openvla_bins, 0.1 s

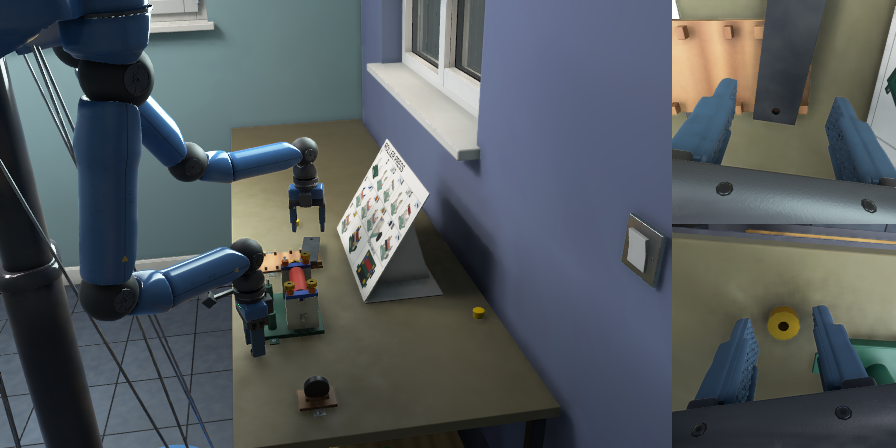R -181 269 1435, 4 91 42, -40 -37 84, 43. L -78 7 1816, 3 91 42, 100 -1 -5, 69. Base. Camera 868, -3 -91 -42

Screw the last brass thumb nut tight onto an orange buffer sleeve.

128 133 130 128 128 128 117 128 128 128 128 128 128 186 128 128 128
